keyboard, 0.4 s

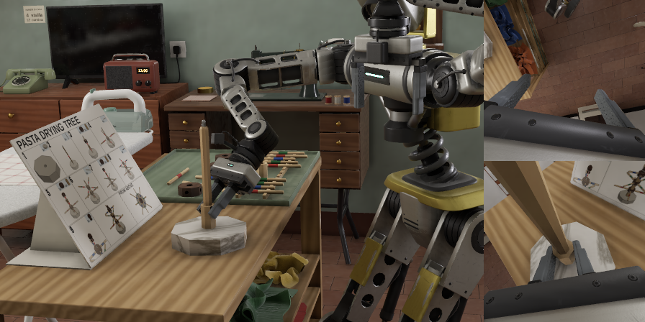R -92 516 1658, -58 64 -50, -65 0 76, 29. L 248 255 1410, 0 100 0, 74 0 -67, 110. Base. Camera 1391, -1 24 97, 100 4 0

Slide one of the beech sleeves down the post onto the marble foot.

R> f2 z15
